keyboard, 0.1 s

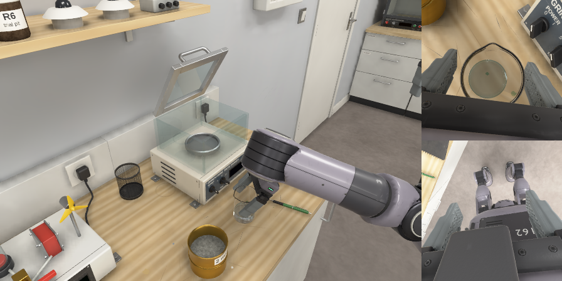R 582 313 702, 0 100 0, 100 0 7, 94. L 89 638 634, -63 77 -6, -10 0 100, 94. Camera 708, 0 55 83, 100 1 0

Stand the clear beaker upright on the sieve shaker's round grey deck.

L> x28
